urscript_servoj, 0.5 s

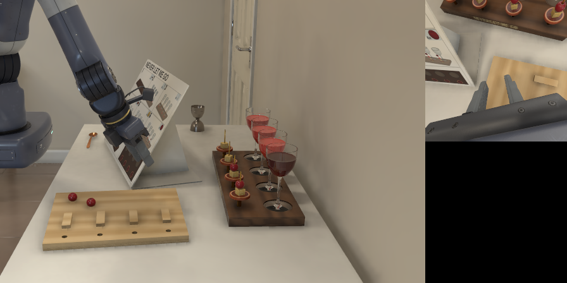R joints 40 41 104 51 38 62, 444 -185 934, 41 28 -87, 58 -82 1, 35. Torso joints 570. Base. Camera 500 -1331 1348, 9 95 -31, 100 -8 3
servoj([0.7046, 0.7099, 1.8213, 0.8919, 0.6688, 1.0861])
rq_move(175)
set_torso([0.570])
set_base([0.000, 0.000, 0.0000])

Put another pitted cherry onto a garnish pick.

servoj([1.0325, 0.7183, 1.9940, 0.8178, 0.7311, 0.6437])
